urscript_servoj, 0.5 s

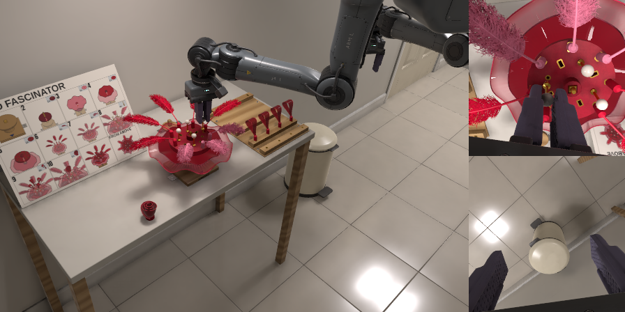R joints 16 -4 -14 74 4 -90 11, 509 -126 962, 0 0 -100, 0 100 0, 94. L joints -3 -5 58 103 2 -98 -46, 227 556 992, 1 0 -100, -25 97 0, 14. Torso joints 679. Base. Camera -804 737 1703, 75 -21 -63, -23 -97 5
servoj([0.2708, -0.0726, -0.2514, 1.2837, 0.0709, -1.5634, 0.1905]) # right
rq_move(0) # right
servoj([-0.0491, -0.0789, 1.0204, 1.8038, 0.0421, -1.7088, -0.8107]) # left
rq_move(216) # left
set_torso([0.679])
set_base([0.000, 0.000, 0.0000])

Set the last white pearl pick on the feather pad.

servoj([-0.0612, -0.0437, 0.9824, 1.7428, 0.0478, -1.7039, -0.7761]) # left
rq_move(220) # left
